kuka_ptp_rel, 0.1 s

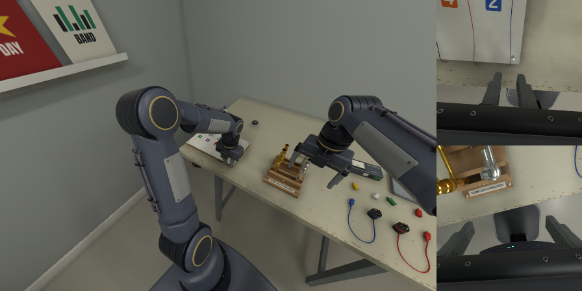R joints -42 37 -2 68 -14 88 42, 444 42 1055, 0 0 -100, 0 -100 0, 110. L joints 12 12 -1 108 -23 58 8, 393 332 905, 0 0 -100, 15 -99 0, 23. Torso joints 437. Camera 33 58 1455, 53 49 -69, 68 -73 0

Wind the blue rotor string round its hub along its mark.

L: PTP_REL {A1 0.31, A2 0.88, A3 -0.25, A4 0.43, A5 -0.29, A6 -1.41, A7 0.10}
L: GRIP(15.5)
